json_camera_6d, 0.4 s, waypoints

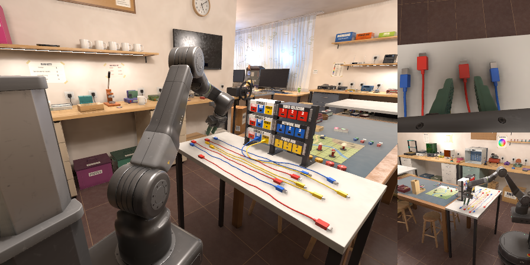R 69 -1 1113, -30 71 64, 80 -19 58, 31. Base. Camera 399, 0 -95 -30
{"arm": {"position": [0.069, -0.001, 1.113], "rotation": [-0.525, -0.684, 0.507, 0.797, -0.185, 0.575], "gripper": 0.031}, "base": [0.000, 0.000, 0.000]}

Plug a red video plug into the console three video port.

{"arm": {"position": [0.053, 0.037, 1.146], "rotation": [-0.531, -0.682, 0.503, 0.792, -0.189, 0.581], "gripper": 0.031}, "base": [0.000, 0.000, 0.000]}
